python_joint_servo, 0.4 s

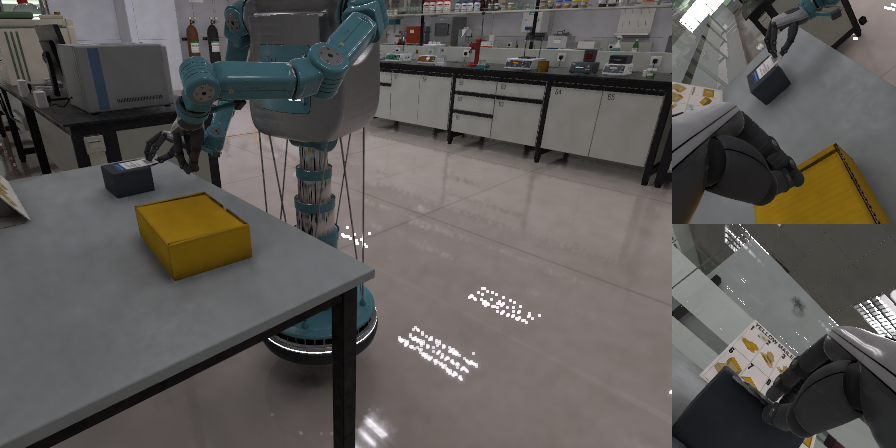R joints -16 36 -30 104 -92 -52 120, 408 -307 882, 80 -18 -57, 56 -12 82, 3, tips 15 37 125, 21 55 126, 4 55 126. L joints 66 16 -52 51 86 -83 -74, 552 107 962, 0 0 -100, 12 99 0, 0, tips 12 -50 121, 20 -45 123, 4 -51 125. Torso joints 383. Base. Camera 1127 945 1247, -73 -55 -41, -60 80 -1
right.servo_j([-0.283, 0.637, -0.519, 1.816, -1.600, -0.913, 2.101])
right.gripper.move(0.003)
right.move_thumb(0.015, 0.037, 0.125)
right.move_index(0.021, 0.055, 0.126)
right.move_middle(0.004, 0.055, 0.126)
left.servo_j([1.157, 0.280, -0.907, 0.882, 1.508, -1.441, -1.297])
left.gripper.move(0.000)
left.move_thumb(0.012, -0.050, 0.121)
left.move_index(0.020, -0.045, 0.123)
left.move_middle(0.004, -0.051, 0.125)
torso.move(0.383)
base.move(0.000, 0.000, 0.000)

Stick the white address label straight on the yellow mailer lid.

right.servo_j([-0.311, 0.649, -0.507, 1.867, -1.583, -0.918, 2.070])
right.gripper.move(0.000)
right.move_thumb(0.017, 0.051, 0.120)
right.move_index(0.020, 0.044, 0.122)
right.move_middle(0.004, 0.051, 0.123)
left.servo_j([1.156, 0.282, -0.907, 0.889, 1.508, -1.441, -1.294])
left.move_thumb(0.018, -0.070, 0.111)
left.move_index(0.019, -0.031, 0.116)
left.move_middle(0.005, -0.041, 0.120)
